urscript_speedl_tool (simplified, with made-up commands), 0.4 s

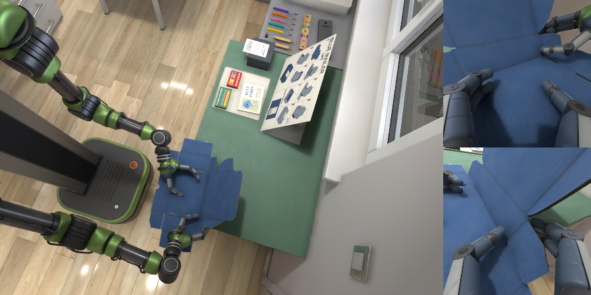R -43 1199 42, 69 46 56, 72 -30 -63, 41, tips 0 -28 144, 12 30 146, -12 29 146. L -100 1217 192, 73 30 -62, -66 10 -74, 79, tips 0 50 146, 12 -47 147, -12 -46 146. Base. Camera 1995, 3 96 29, 100 -3 0

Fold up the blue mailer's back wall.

right: speedl(in_tool([0.009, -0.045, -0.010, 0.01, -0.05, -0.12]), a=5)
right: rq_move(164)
right: set_thumb([0.000, -0.011, 0.003])
right: set_index([0.000, 0.008, 0.003])
right: set_middle([0.000, 0.010, 0.003])
left: speedl(in_tool([0.000, 0.000, 0.000, 0.00, 0.00, 0.00]), a=5)
left: rq_move(93)
left: set_thumb([0.000, 0.000, 0.000])
left: set_index([0.000, 0.000, 0.000])
left: set_middle([0.000, 0.000, 0.000])
set_base([0.000, 0.000, 0.000])
